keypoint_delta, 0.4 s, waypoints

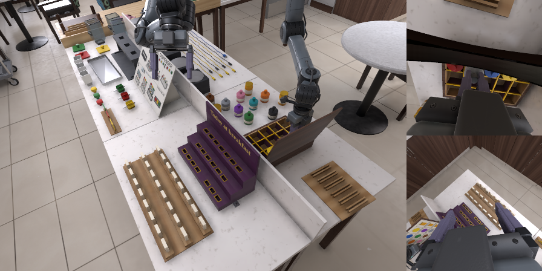R -120 415 633, -5 76 -64, -100 0 8, 94. L 348 805 740, 0 100 0, -87 0 -48, 16. Base. Camera 922, -5 73 68, 100 6 0

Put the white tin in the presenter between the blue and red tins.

R500499499500502502500501502 L501534500512500508484500492 B500500500
